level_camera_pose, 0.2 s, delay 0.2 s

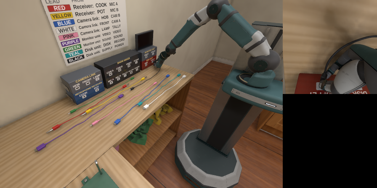R 119 501 1095, -40 29 87, -21 89 -40, 1, tips 17 35 124, 17 57 125, 6 45 63. Base. Camera 540, 0 62 79, 100 0 0
R530625524460529587479589460001t500500500i500500500m500500500 B500500500

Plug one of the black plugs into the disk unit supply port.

R528625525460529587479589460000t501529487i504470484m500500501
